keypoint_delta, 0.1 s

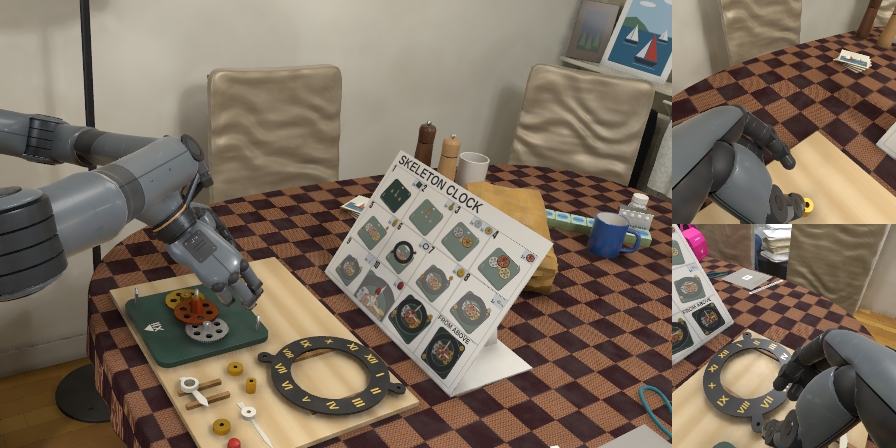R -84 571 903, 30 85 44, 72 11 -69, 30, tips 17 24 124, 26 70 125, 6 71 125, -13 40 67. L -139 650 1160, 64 76 -3, 15 -16 -98, 13, tips 17 -26 123, 25 -67 125, 6 -44 75, -13 -40 67. Base. Camera 736, 5 44 90, 99 -11 0

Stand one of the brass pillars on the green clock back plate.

R500501499500500500500500500t500499500i501500500m500500500r500500500 L514517488489509500483511507t500500500i500500500m500500500r500500500 B500500500
